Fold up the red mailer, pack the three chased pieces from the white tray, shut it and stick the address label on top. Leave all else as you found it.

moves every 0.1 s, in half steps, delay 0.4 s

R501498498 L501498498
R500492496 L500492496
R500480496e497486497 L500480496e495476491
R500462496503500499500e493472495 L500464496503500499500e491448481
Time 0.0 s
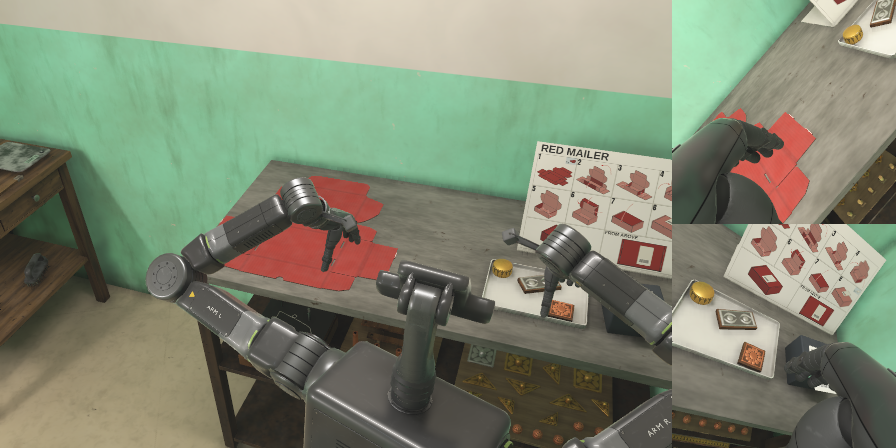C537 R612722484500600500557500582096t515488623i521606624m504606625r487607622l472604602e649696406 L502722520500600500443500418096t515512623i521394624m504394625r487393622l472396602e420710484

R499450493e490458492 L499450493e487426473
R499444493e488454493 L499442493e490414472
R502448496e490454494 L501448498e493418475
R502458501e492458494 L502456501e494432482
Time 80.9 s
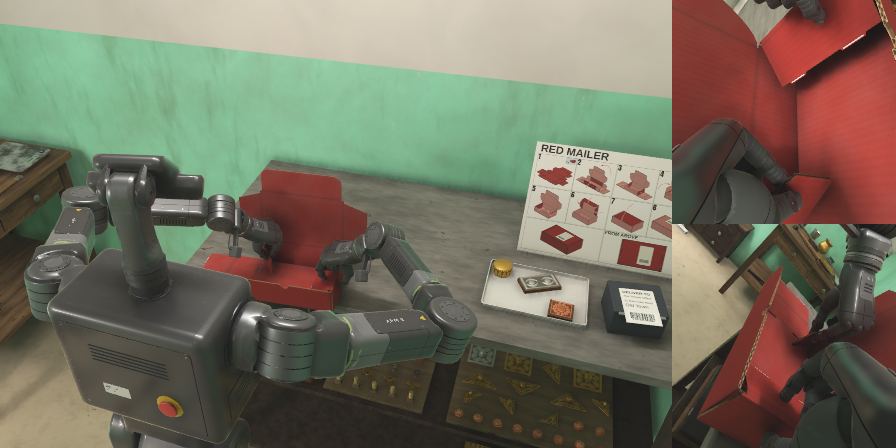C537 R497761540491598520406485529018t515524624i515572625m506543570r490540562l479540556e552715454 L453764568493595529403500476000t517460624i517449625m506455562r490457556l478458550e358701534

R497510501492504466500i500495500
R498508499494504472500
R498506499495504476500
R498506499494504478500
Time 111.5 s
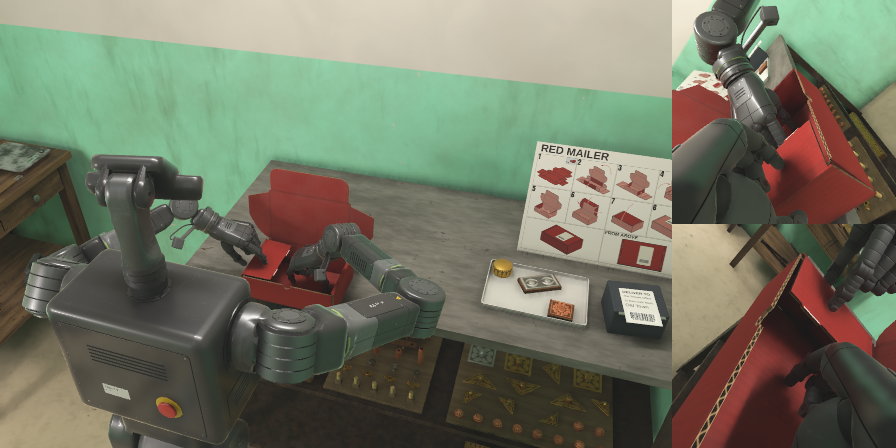C537 R480773550506598517407499535053t513500624i515592625m506544573r490541564l478540558e540716470 L443758555531595510408527528024t515477624i513417626m506457574r490460566l479461560e345731517

L512520503500502522500i502511498
L511526500501502524500i502510498
L509526499503500529500i502509499e526480521
L506524500507496535500t500499500i501504500
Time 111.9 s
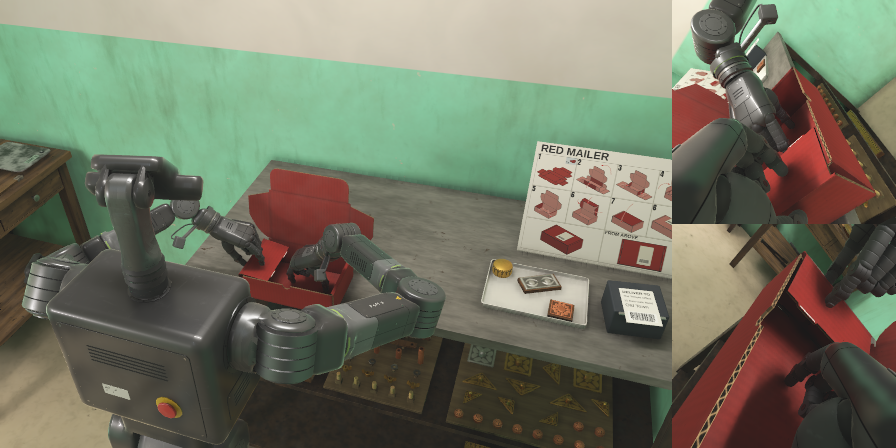C537 R480773550506598517406499535053t513500624i514592625m506544573r490541564l478540558e540716470 L444758555528596510407524528020t515476624i514426626m506457574r490460566l479461560e346730518

L506520500509494536500t500494499i500505499m500500498r500500499l500500499
L506516500510496534500t500500501i499497500m500499500r499500500l500500499
L504512502510496532500t500501500i499496500l501500500
L504510502510496528500i499495501m500500501r500500501l500500501
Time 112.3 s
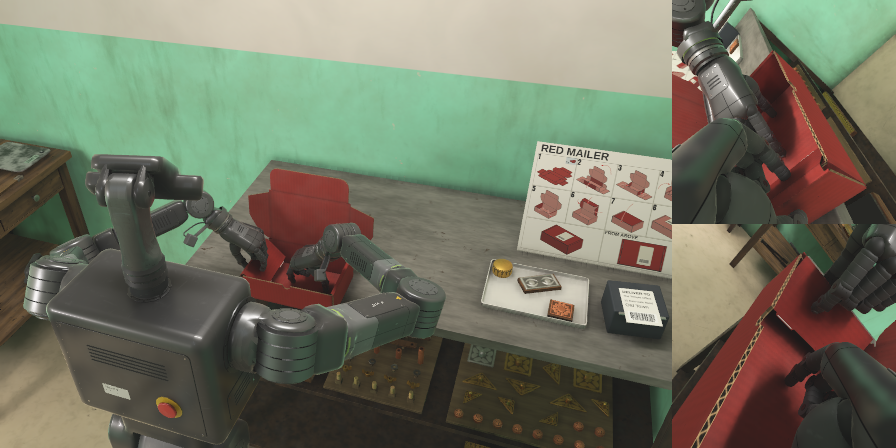C537 R480773550506598517406499535053t513500624i514592625m506544573r490541564l478540558e540716470 L446762555510599512404506529016t515476624i516433625m506457574r490460566l479461560e351727522

L504508502507496525500
L504506502505496524500
L502506501504498517500
hold
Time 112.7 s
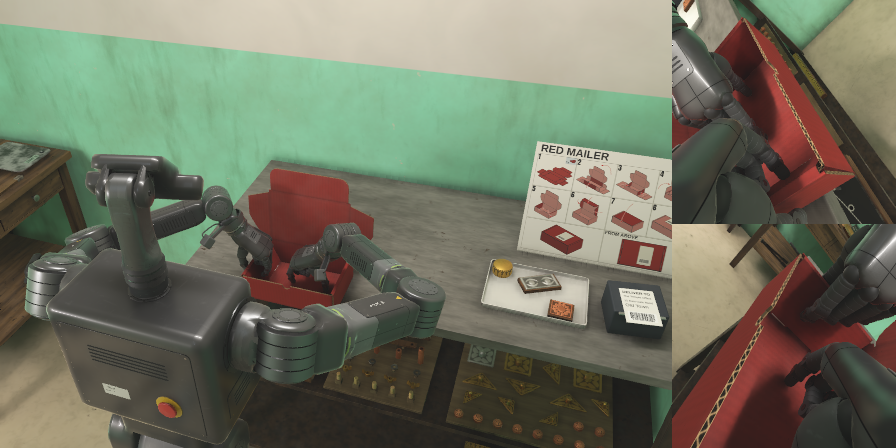C537 R480773550506598517406499535053t513500624i515592625m506544573r490541564l478540558e540716470 L446765555485597519405480525017t515475624i515430625m506456574r490460566l479461559e359723527

Li500502500
hold
L499500502t500498500i500501500
Lt500496500
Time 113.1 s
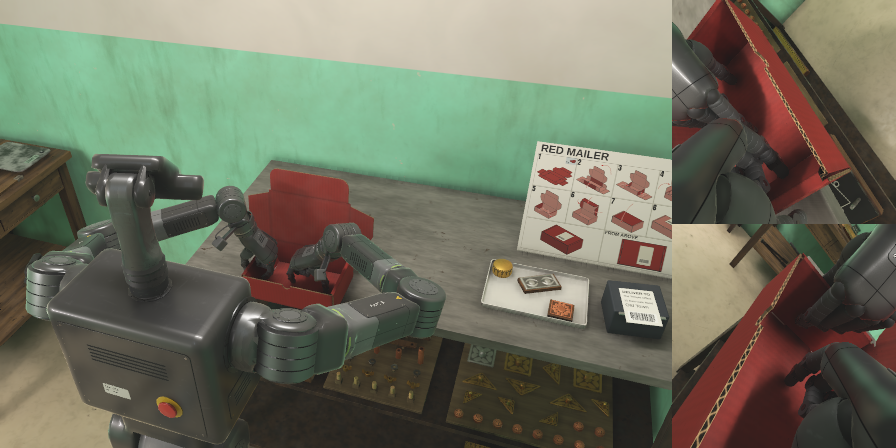C537 R480773550506598517407499535053t513500624i515592625m506544573r490541564l478540558e540716470 L446766555471593522408466522019t515476624i515428625m506457574r490460566l479461560e366721529

hold
Lt500496500
Lt500497500
Lt500497500
Lt500497500
Li501506499
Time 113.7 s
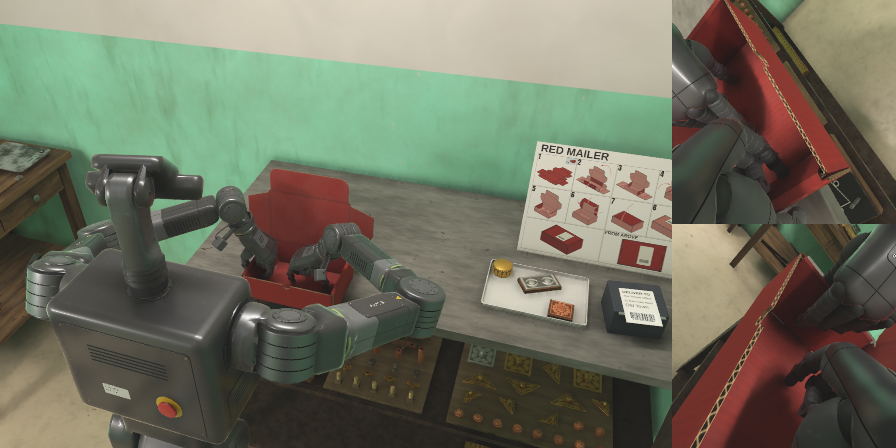C537 R480773550506598517406499535053t513500624i515592625m506544573r490541564l478540558e540716470 L446766555471593522408466522016t515473624i515428626m506457574r490460566l479461560e366721529

Lt500494498i501510498m500500499r500500498l500500498
Lt501493498i502511498m500500498
L499500502t501492498i501510498m500500497r500500497l501500497
L497500501t501491498i501511498m500500497l501499498
Lt501490497i501512497r500499498
